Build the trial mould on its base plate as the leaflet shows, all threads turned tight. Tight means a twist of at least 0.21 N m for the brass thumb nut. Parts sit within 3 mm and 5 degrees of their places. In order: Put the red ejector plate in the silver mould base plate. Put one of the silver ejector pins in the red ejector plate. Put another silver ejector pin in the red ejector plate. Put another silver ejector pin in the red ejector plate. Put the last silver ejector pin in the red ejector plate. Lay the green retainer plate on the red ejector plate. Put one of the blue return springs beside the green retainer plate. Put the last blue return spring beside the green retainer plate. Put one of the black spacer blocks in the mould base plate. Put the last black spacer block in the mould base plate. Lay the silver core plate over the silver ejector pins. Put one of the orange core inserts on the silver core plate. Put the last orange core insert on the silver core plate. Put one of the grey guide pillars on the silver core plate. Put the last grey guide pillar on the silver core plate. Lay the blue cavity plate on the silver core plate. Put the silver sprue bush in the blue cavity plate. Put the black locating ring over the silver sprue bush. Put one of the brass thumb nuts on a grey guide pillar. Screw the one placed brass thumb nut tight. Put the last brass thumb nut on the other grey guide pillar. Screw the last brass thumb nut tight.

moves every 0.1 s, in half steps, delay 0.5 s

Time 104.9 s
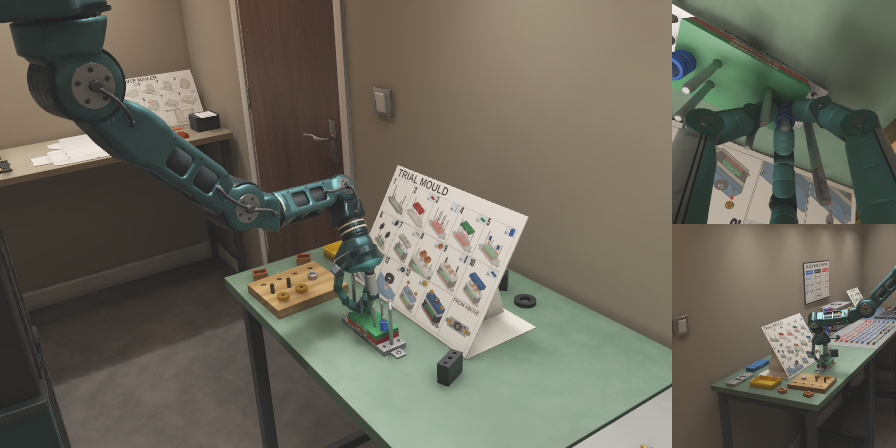C523 R501672542500600500449500586015t500484652i515508653m487508652e446599511

R499474499
R500452497500498500500
R503434497t500499500
R507430493500496500500t500493500i506503500m494503500
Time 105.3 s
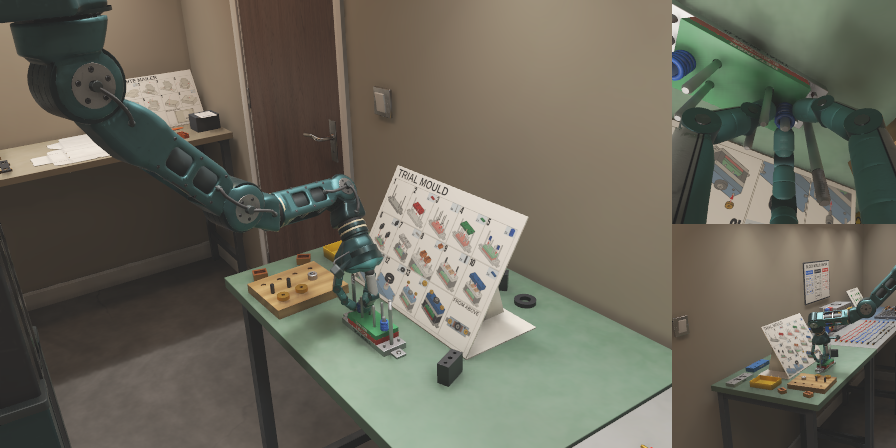C523 R501672541500600500449500586018t500483652i515509652m485509652e446599511

R512438487500492500500t500487501i511506501m489506501
R516450479499490501500t500483501i515509501m485509501
R523460475499486501500t500482500i516509500m483510500
R527468470499484501500t500482500i516509500m483510500
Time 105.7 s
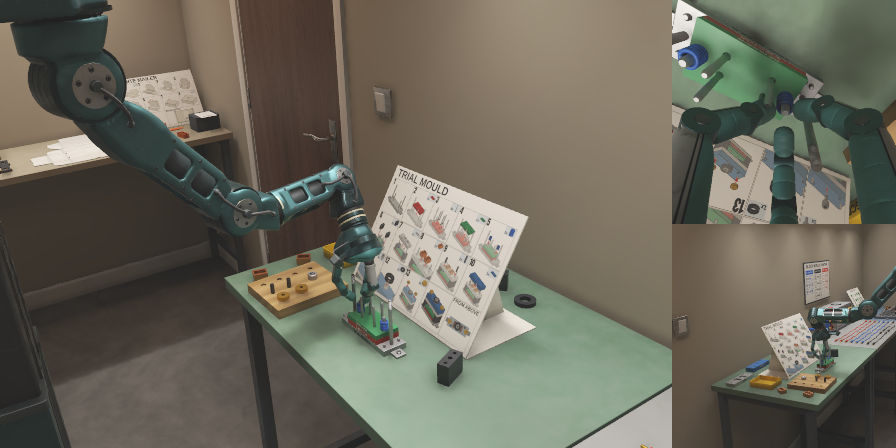C523 R501662541500600500448500585018t500483652i515509652m485509652e445601510

R527470470499484501500t500482500i516509500m483510500
R527474470499484501500t500487500i513508500m487507500
R528482472500484500500
R530492470500482500500
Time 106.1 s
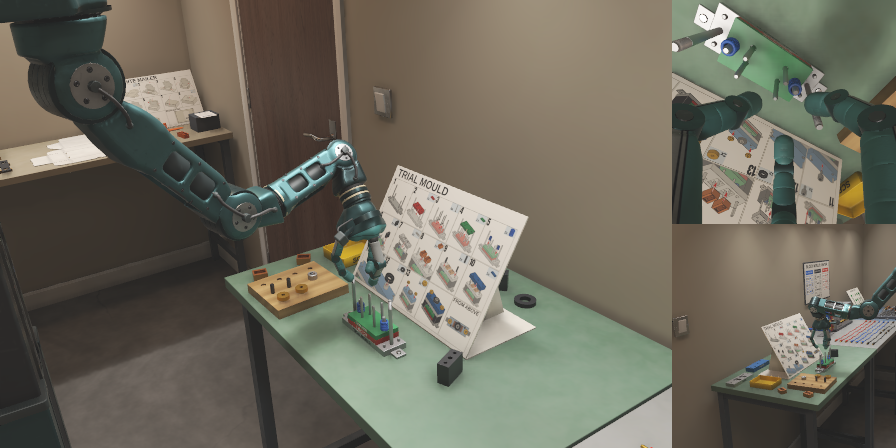C523 R506650536500600500440500580058t500462653i532518653m468518652e446601508

R530504467499482501500
R530514467499482501500t500499500
R530520467500482500500
R530524467500482500500
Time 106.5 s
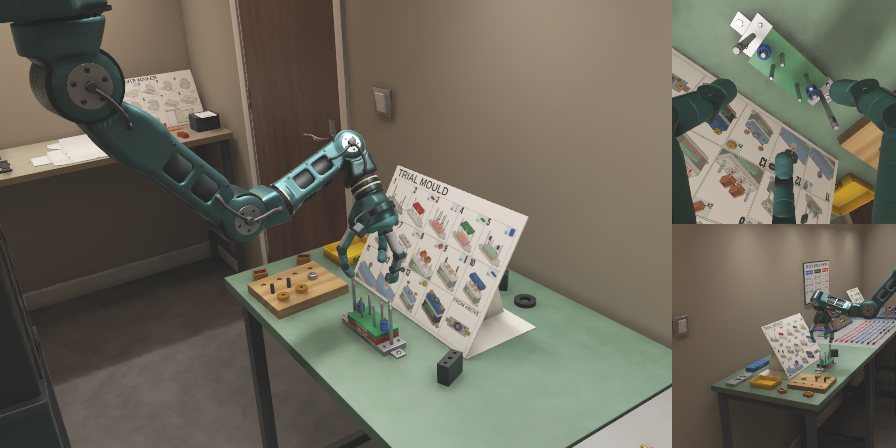C523 R511645530499600499432500573089t500447653i546526653m454526653e449602504

R528524466500482503500
R530524465500482503500
R531524466500482500500
R530524467500482500500
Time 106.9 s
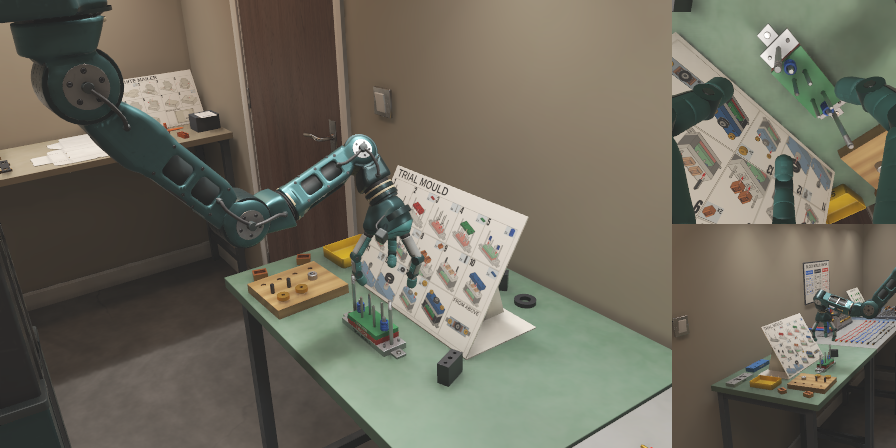C523 R518648522498600499421499562092t500446653i547527653m453527652e450602500

R530524467500482500500
R532524467500482500500
R531524466500482500500
R530524467501482501500
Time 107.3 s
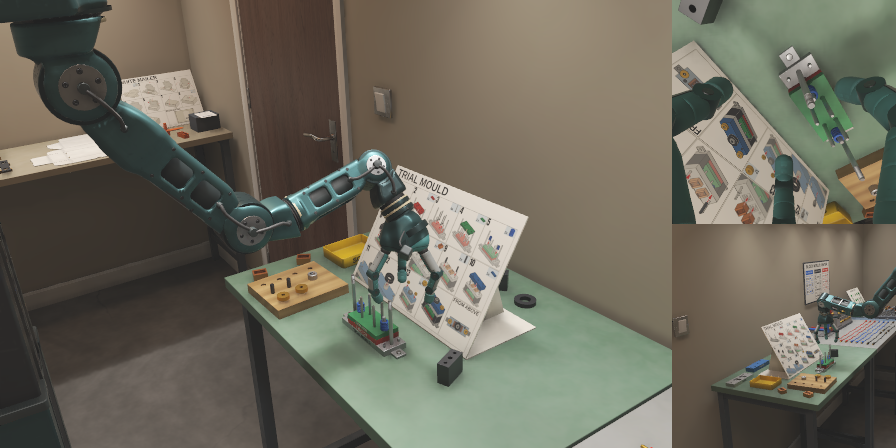C523 R524653515496600498414498550092t500446653i547527653m453527652e453602496

R530522467501482501500
R531522466500482500500
R531524466500482500500
R530524467500482500500
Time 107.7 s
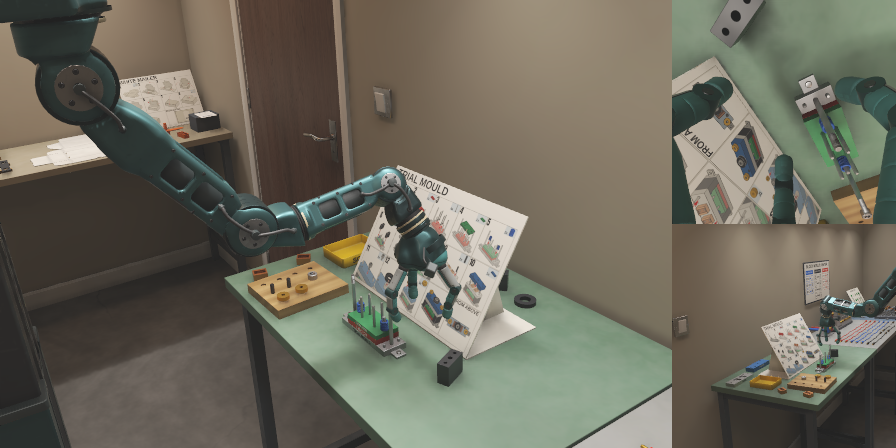C523 R531659508495600497408497538092t500446653i547527653m453527652e456602492

R528522469500484500500
R523518475499486501500
R518510484500490500500
R508506491
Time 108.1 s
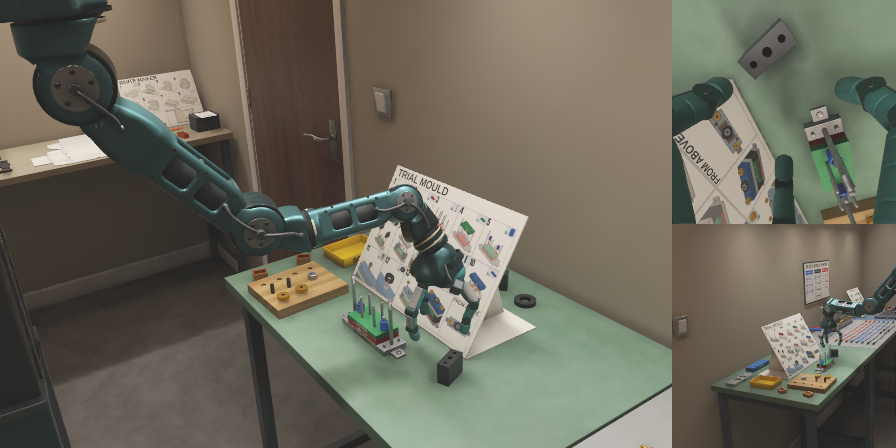C523 R538664500495600497403495525092t500446653i547527653m453527652e460599488

R503502497500498500500
hold
hold
R500502500
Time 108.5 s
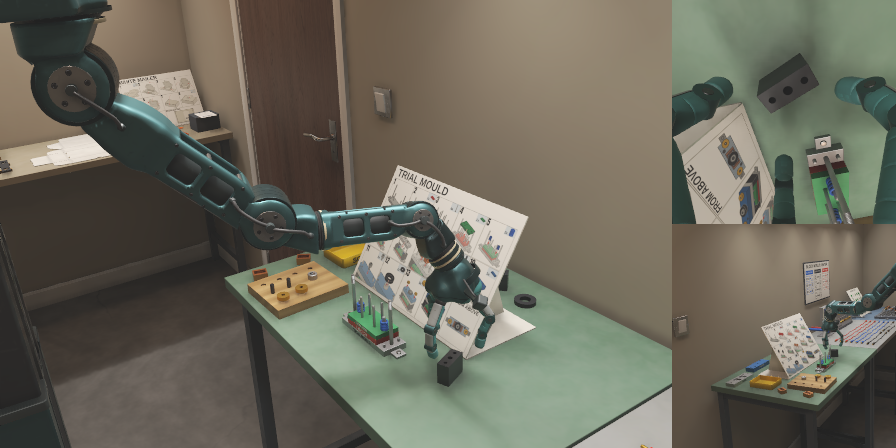C523 R542667496494600496401495516092t500446653i547527653m453527652e465595486

R501508501500498500500
R504514501
R504522501500496500500
R504526501501496499500
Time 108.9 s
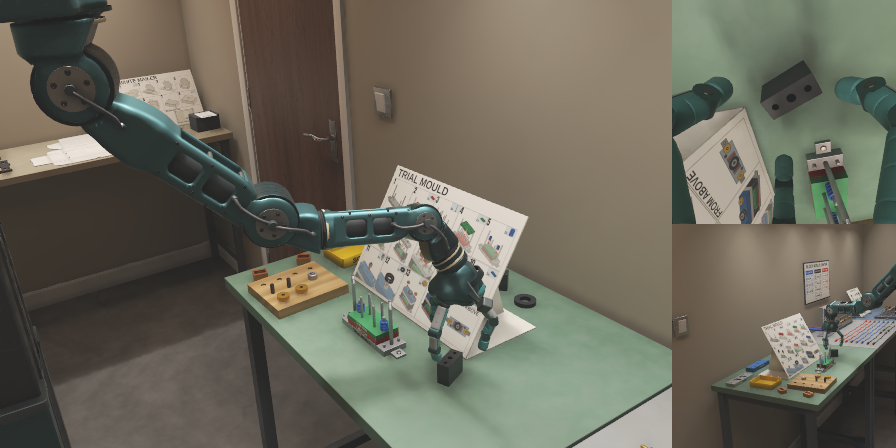C523 R542667495494600496401495515092t500446653i547527653m453527652e465595485

R503524500
R501520501
R500514500
R500510500
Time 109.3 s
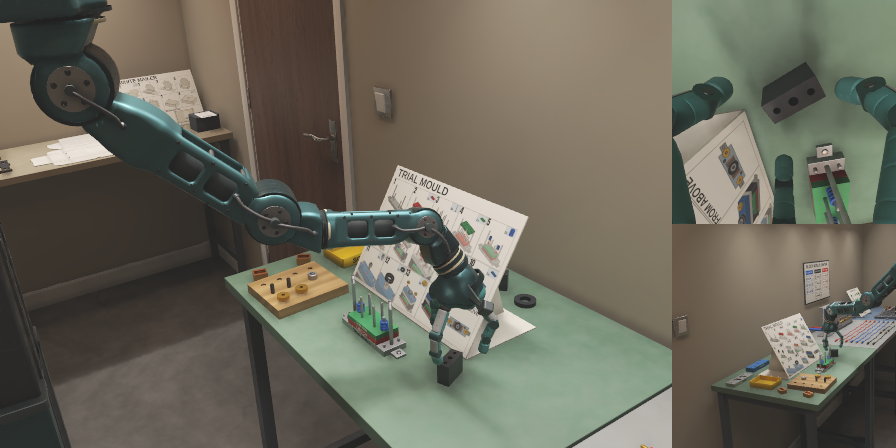C523 R543670495494600496401494514092t500446653i547527653m453527652e467593486

hold
R500500500
hold
Rt500505500i496498500m504497500
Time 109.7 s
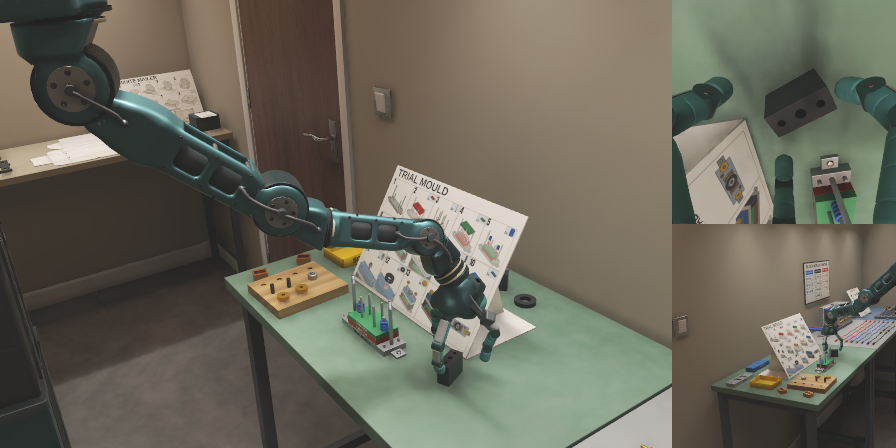C523 R543675496494600496401495513092t500446653i547527653m453527652e470590486

hold
Rt500505500i496498500
Rt500505500i496498500m504497500
Rt500505500i496498500m504498500
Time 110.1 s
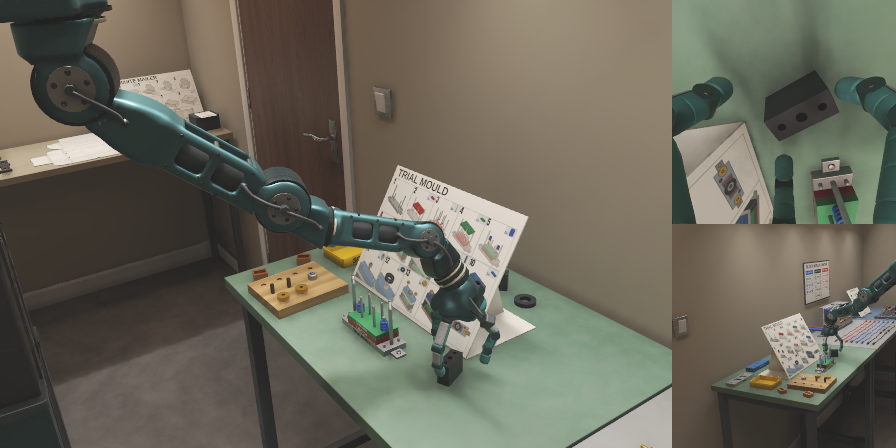C523 R543675495495600496401495513092t500446653i547527653m453527652e471589486

Rt500505500i500500499m504498500
Rt500505500i501501500m504498500
Rt500505500m504497500
Rt500505500m504497500
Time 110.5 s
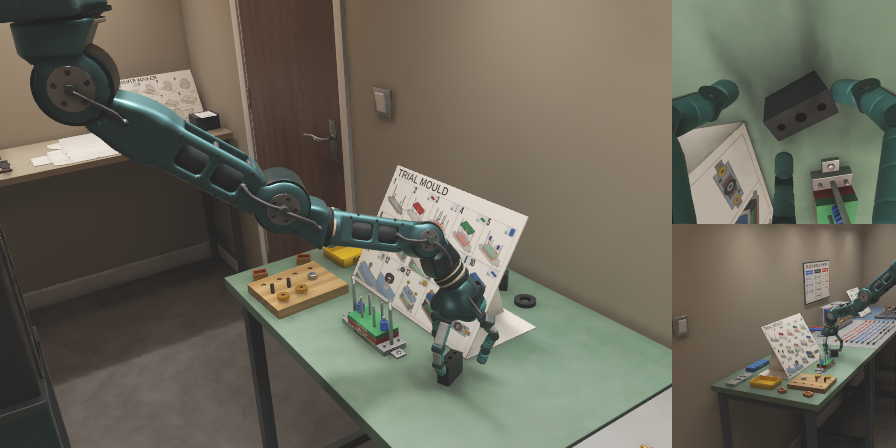C523 R543675495494600496401495513082t500452653i543525653m458525652e471589486

Rt500505500m504497500
Rt500505500m504497500
Rt500505500m504497500
Rt500505500m504497500
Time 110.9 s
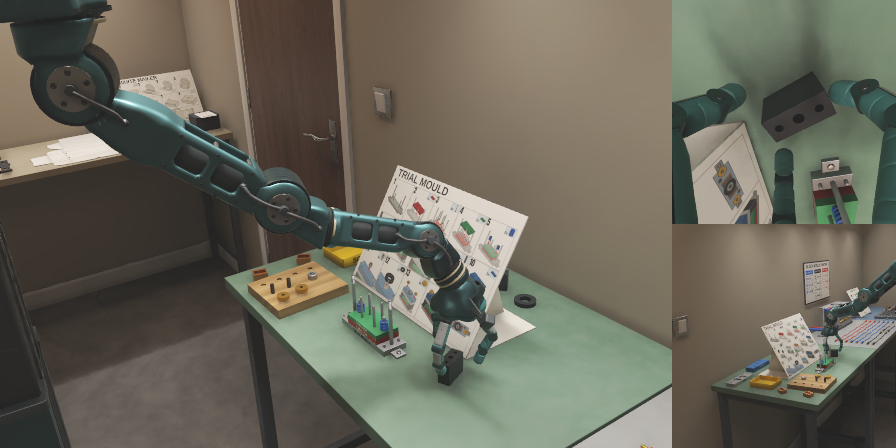C523 R543675495495600496401495513073t500459653i543525653m463521653e470589486

Rt500505500m504497500
Rt500505500m504497500
Rt500505500m504497500
Rt500505500m504497500
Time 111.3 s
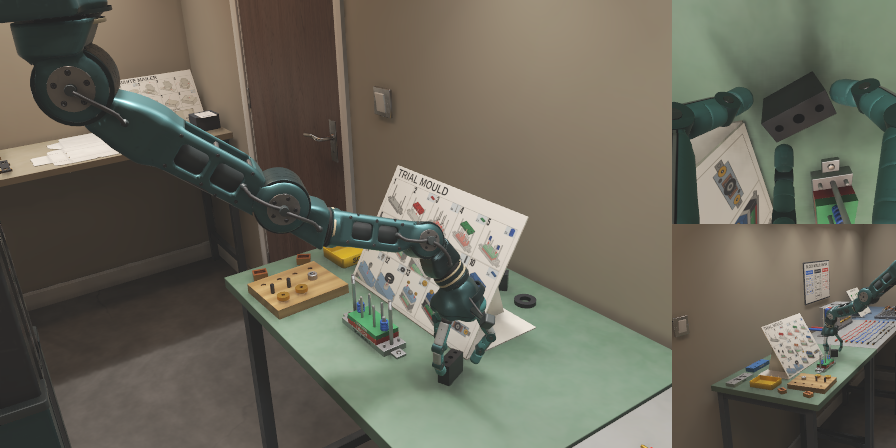C523 R543675495494600496401495513065t500465653i543525653m468519653e471589486

Rt500505500m504497500
Rt500505500m504497500
Rt500505500m504497500
Rt500505500m504497500
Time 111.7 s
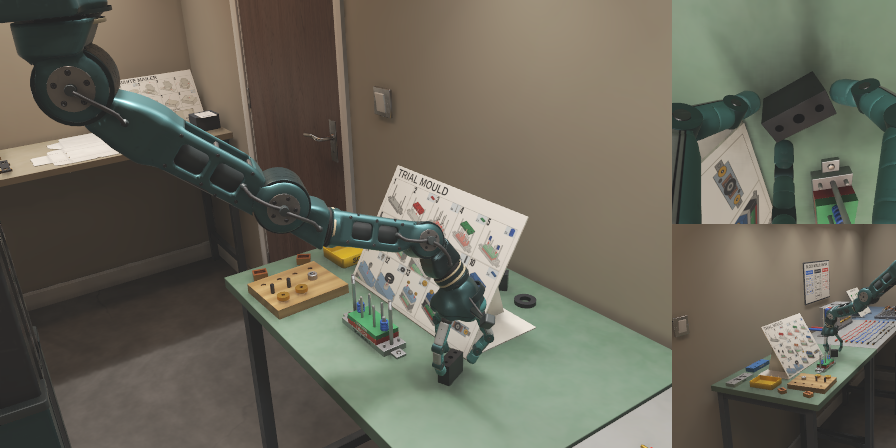C523 R543675495495600496401495513058t500471653i543525653m472516653e471589486

Rt500505500m505497500
Rt500505500m505497500
Rt500504498i495497499m505497498
Rt500511494i484491497m514492492
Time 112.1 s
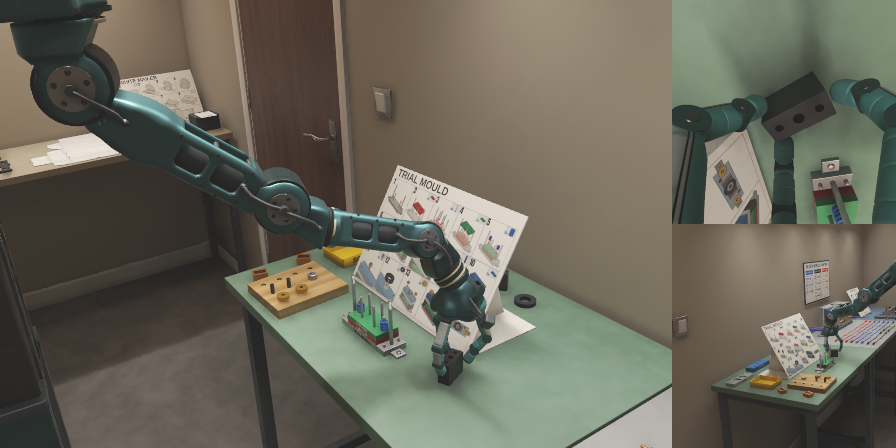C523 R543675495495600496401495513050t500477653i543525653m477513653e471589486

Rt500519490i474485493m524486485
R500496500
R500492500t500514493i485491497m518489490
R500486500t500514493i489494498m518489490
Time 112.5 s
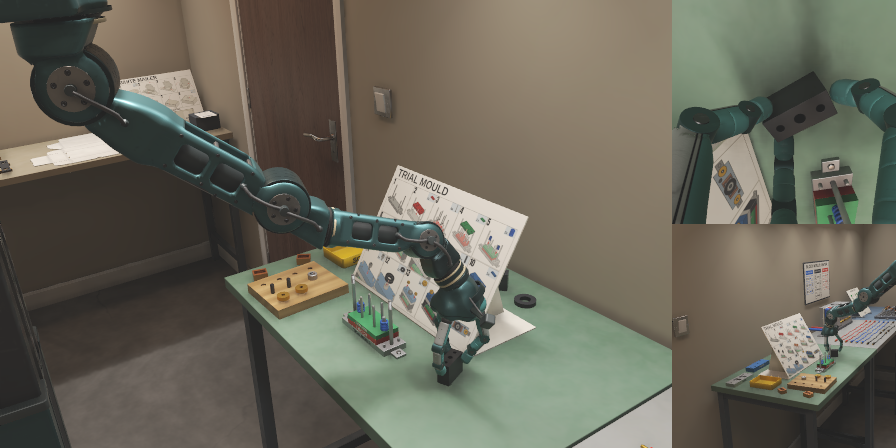C523 R543675495495600496401495513045t500480653i543525652m480512653e471589486

R500480500m518488490
R500478500m518488490
R500482500t500515493i487493497m519487489
R500488500t500517491i484491495m521485486
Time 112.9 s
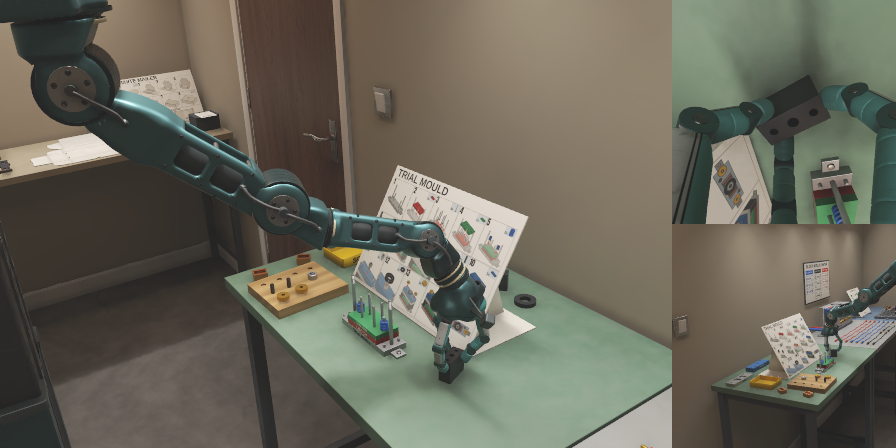C523 R543675495494600497401495513037t500482652i535520651m481511652e470590486

Rt500519490i482489494m524484485
Rt499520489i480489493m524483483
R500498500i481489494m524483484
Rt499520489m524482484
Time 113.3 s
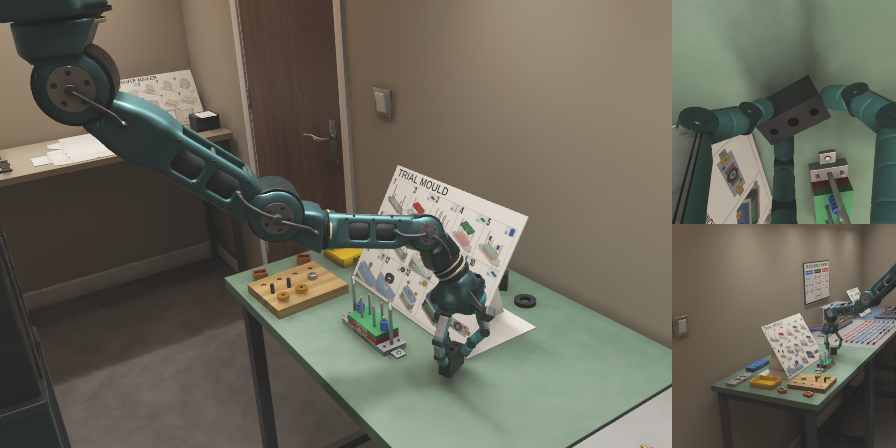C523 R543671495495600497401495513038t500482652i536521652m481511652e467593486

R495490506500502500500t499520489m524482484
R482476516500508500500m524482484
R465456530500514500500t499520490m523481484
R448438542500520500500t499520490m523481484
R440426551500524500500t499520490m523481484
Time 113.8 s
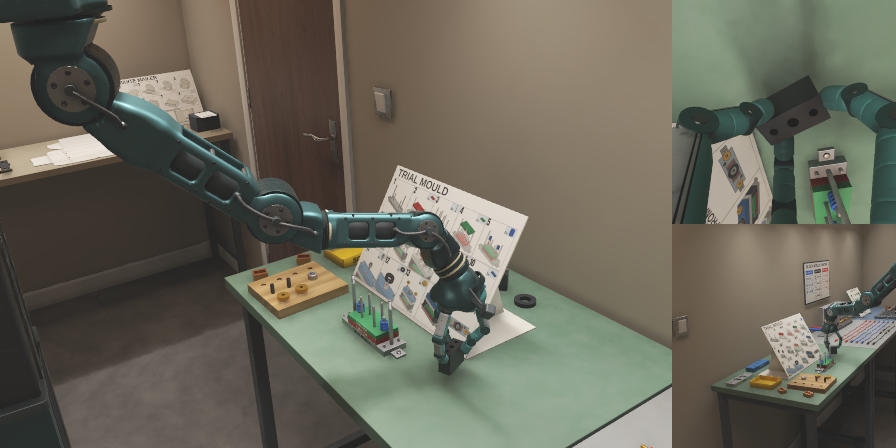C523 R543670495495600497401495513037t500482651i535520651m481511652e467593486

R439424552500524500500t499520489m523480483
R440426551500524500500t499520489m523480483
R441430549499524501500t499520489m523480483
R450442543500522503500t499520489i482490494m523480483
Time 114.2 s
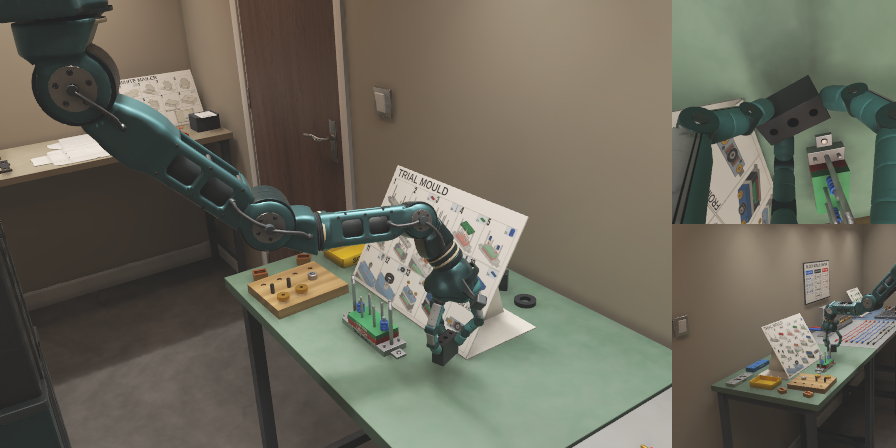C523 R538664500495600497402495520037t500482652i535520651m481511652e459600488

R459462536500516503500t499520489m523479483
R473486524499512501500t499520489i483490495m523479483
R486510512t499521489m523479483
R494522503t499521489m523479483
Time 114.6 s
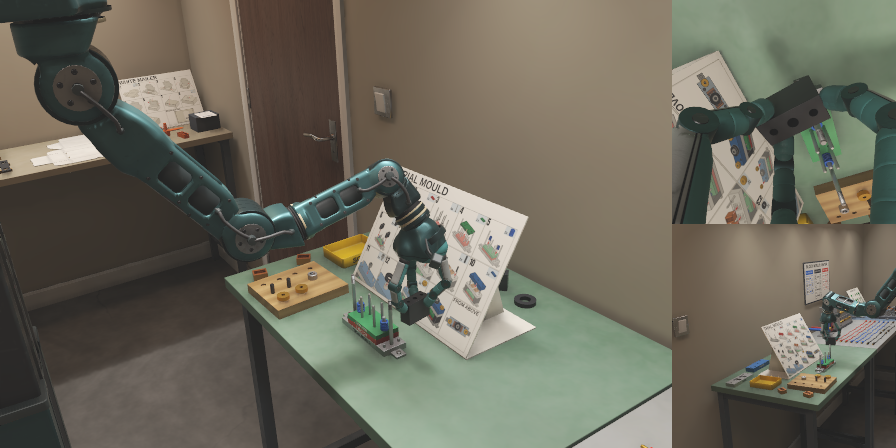C523 R524646513495600498408497539037t500482652i535520651m481511652e452604493

R499518501t499521489m523479483
R500510500t499520489i484490495m523478482
R500504500t499520489m523478482
Rt499520489m523478482
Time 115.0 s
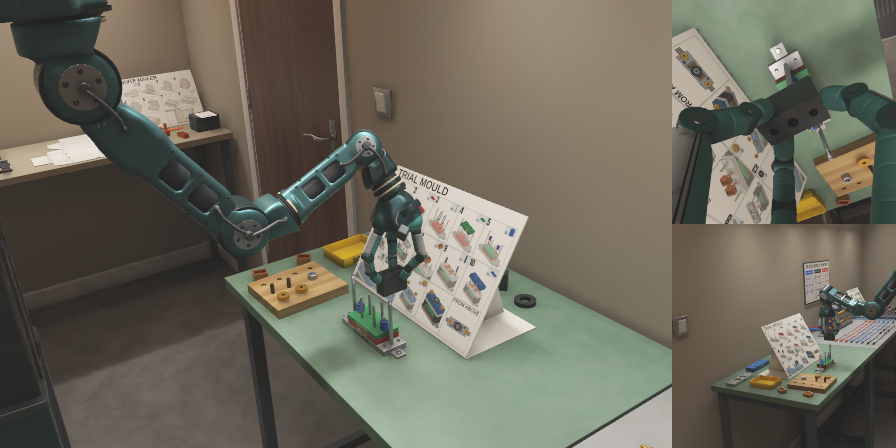C523 R517641518495600499412496548037t500482651i535520651m481511652e450604496

Rt499520489i484491496m522478483
Rt499520489m522478483
Rt498520489i485491496m522478483
R501500499501502499500t498520489m522478483
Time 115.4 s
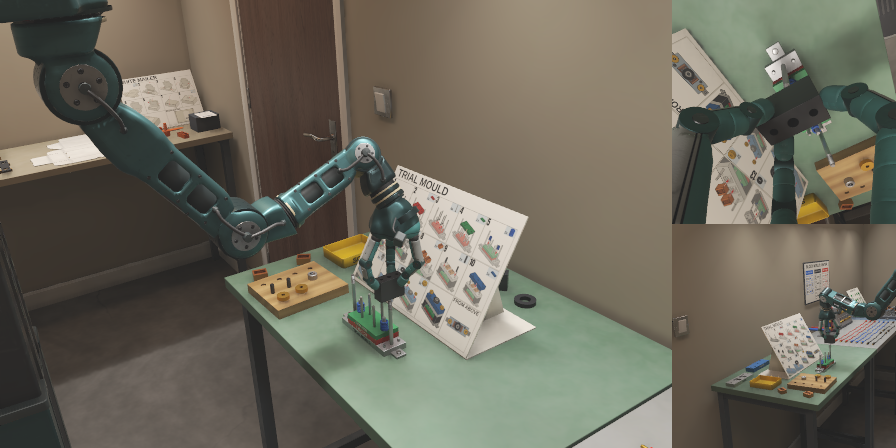C523 R517645518494600498412496548037t500482651i535520651m481511652e449604496

R500504497t498520489m522478483
R500508497t498520489i485491496m522477483
R500508500t498520489i486492496m522477483
R500510500t498520489m522477483
R500510500t498520489m521477483
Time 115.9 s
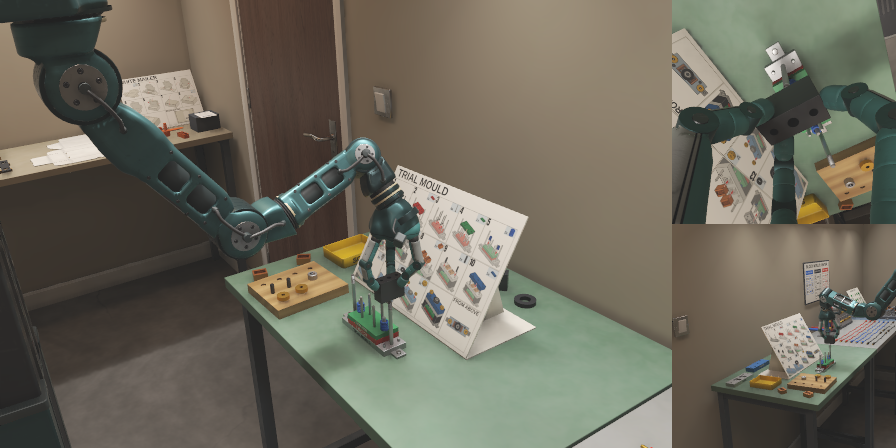C523 R517645518495600499412496548037t500482651i535520652m481511652e449605496

R500510500t498520489m521477483
R500510500t498520489i487492496m521477483
R500510500t498520490m521477483
R500508500t498520490m521476483
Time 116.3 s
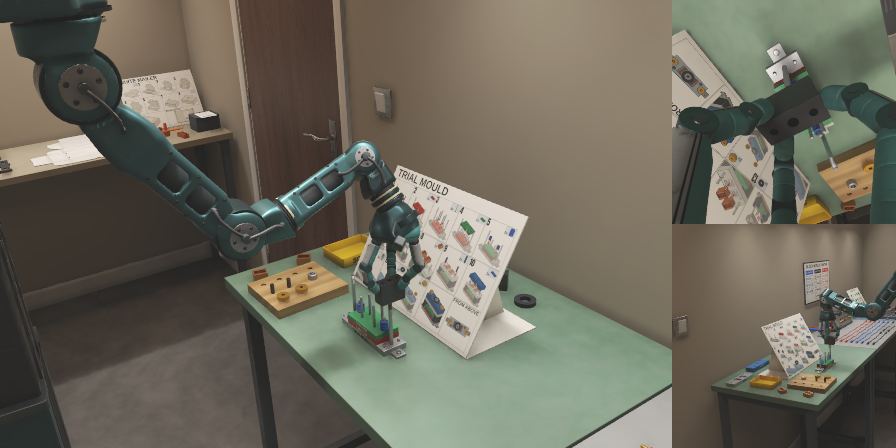C523 R517647518495600499413496548037t500482651i536520652m481511652e449605496

R500508500t498520490i487493497m521476483
R500510500t498520489i488493497m521476483
R500510500t498520489m521476483
R500510500t498520489m521476483
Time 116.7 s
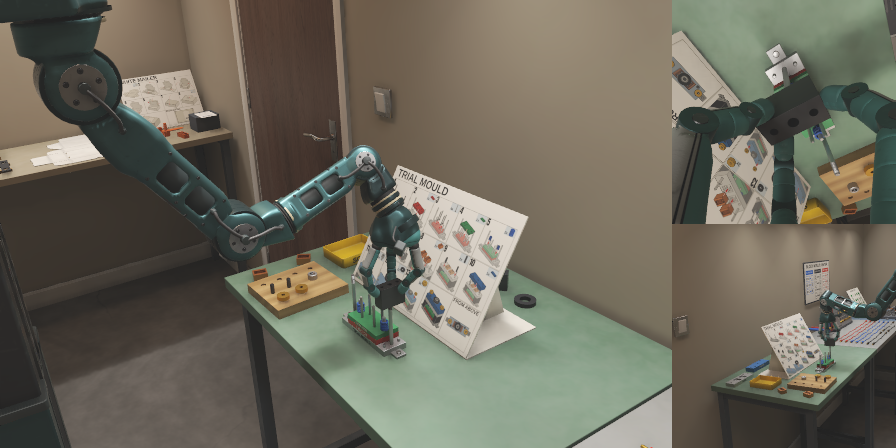C523 R517650518495600499413496548037t500482652i536521652m481511652e448605495

R500510500t498520490m520477484
R500512500t498519490m520477484
Rt498519490m520477484
Rt498520489m521476483
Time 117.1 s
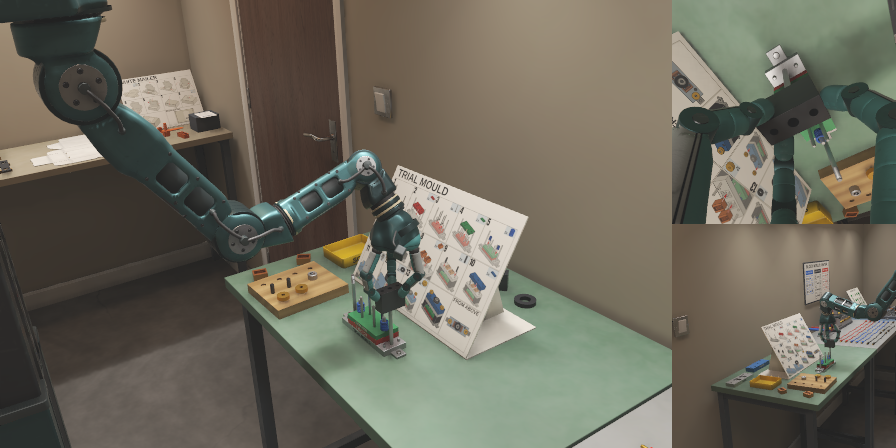C523 R517652518495600499413496548037t500482651i536521652m481511651e448605495

Rt498520489m521476483
Rt498520490m520477484
Rt498519490m520477484
Rt498519490m520477484
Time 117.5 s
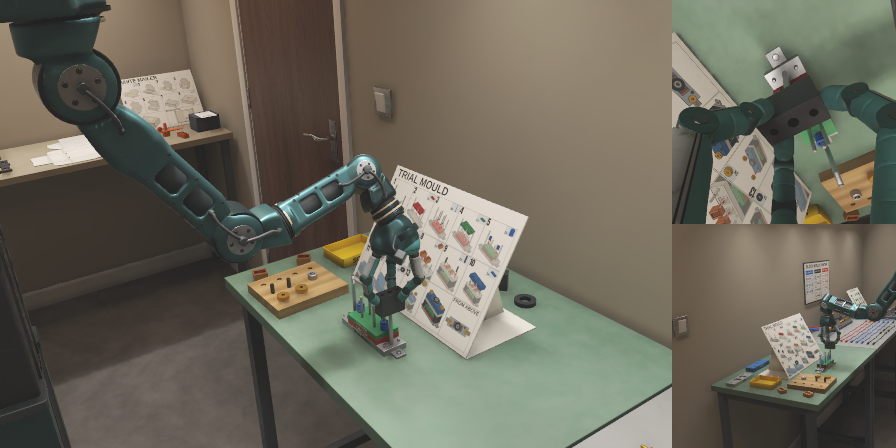C523 R517653518495600499413496548037t500482651i536521652m481511651e448606495

R500508500t498520489m521476483
R500518500t498520489m521476483
R500532500t498520490m520477484
R500540500t498519490m520477484
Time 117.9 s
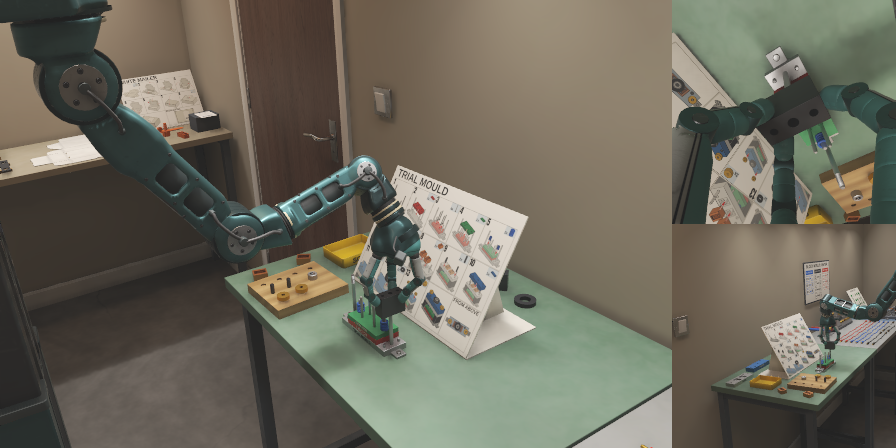C523 R517653518495600499413496548037t500482651i536521652m481511651e448606495

R500544500t498519490m520477484
R500542500t498520489m521476483
R500538500t498520489m521476483
R501534501t498520490m520477484
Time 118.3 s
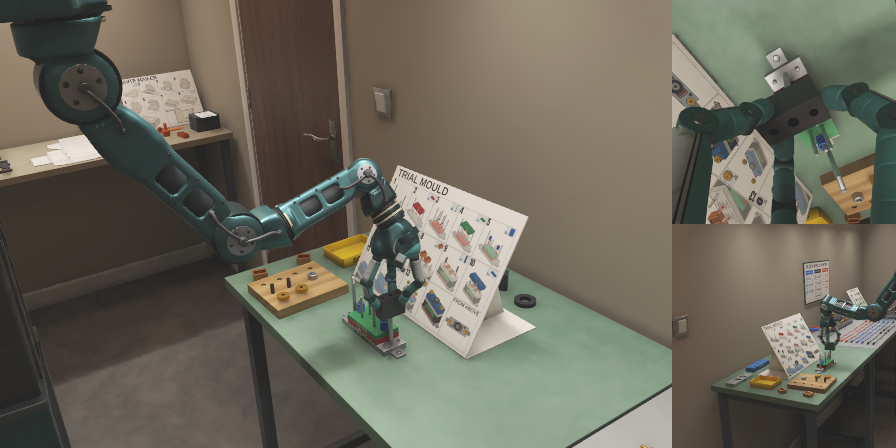C523 R517657518495600499413496548037t500482651i536521652m481511651e448606495

R501526501t498519490m520477484
R500520500t498519490m520477484
R500514500t498519490m520477484
R500510500t498520489m521476483
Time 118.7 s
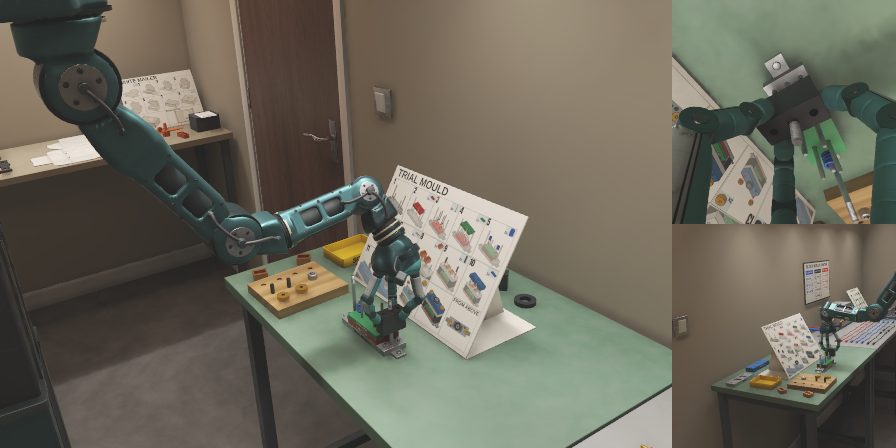C523 R517666518495600499413496548037t500482651i536521652m481511651e447606495

R501504501t498520489m521476483
Rt498519490m520477484
Rt498519490m520477484
Rt498519490m520477484
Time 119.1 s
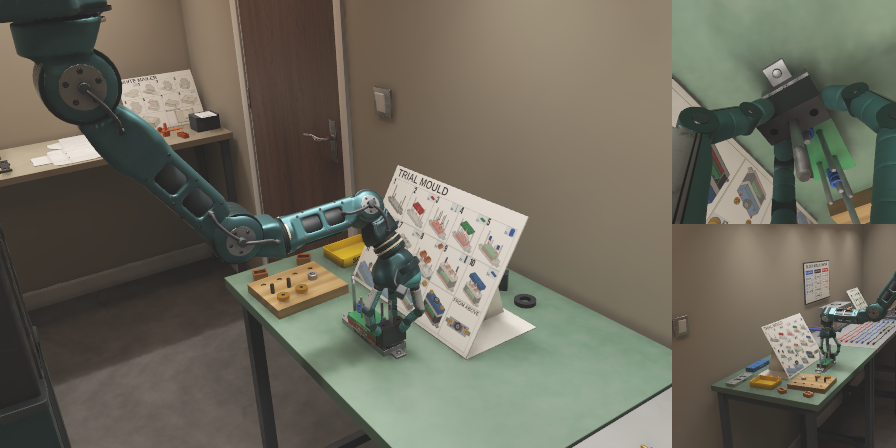C523 R517671518495600499413496548037t500482651i536521652m481511651e447606495

Rt499515493i490494498m518486489
Rt500505498i497498499m506493497
R500502500t500499500i501500500m499500500
Rt500499500
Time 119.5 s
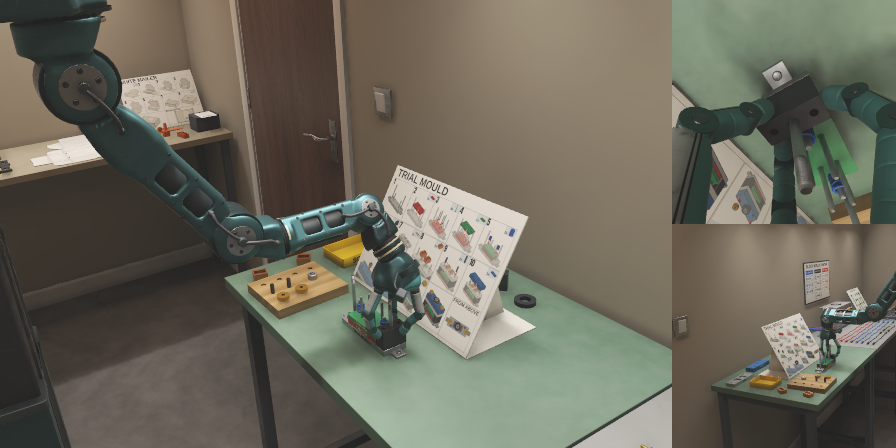C523 R517672518495600499413496548037t500482651i536521652m481511651e448606495

Rt500498500i501501500m499501500
Rt500498500i502501500m499501500
Rt500493500i505503500m494503500
Rt500482500i510506501m485508500
Rt500478500i514508501m483510500
Rt500480500i514508500m484509500
Rt500488500i508505500m490506500
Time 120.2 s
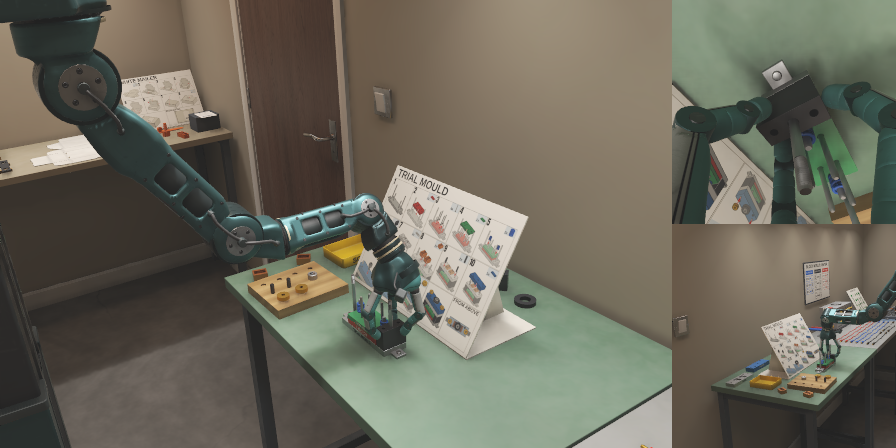C523 R517672518495600499413496548044t500478652i538522652m479512652e448606495

Ri502501500
R500496500i498499500
R503484497i497498500
R506470487500502500500t500495500i501501500m495503500
